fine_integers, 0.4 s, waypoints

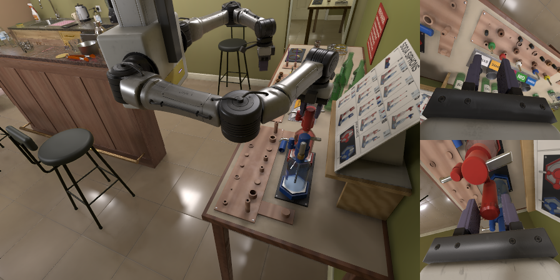R 604 -81 287, 0 0 -100, 93 -36 0, 38. L 418 299 283, 0 0 -100, -16 99 0, 29. Base. Camera 472 -793 751, -25 72 -65, 97 24 -10
60391,-8062,28701,25858,17790,6,3787,41835,29863,28329,2582,-31293,-31,2926,0,0,0

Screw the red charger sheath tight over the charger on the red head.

60388,-8052,28746,25869,17774,4,2187,41833,29863,28330,2665,-31231,-6,2926,4,8,-2
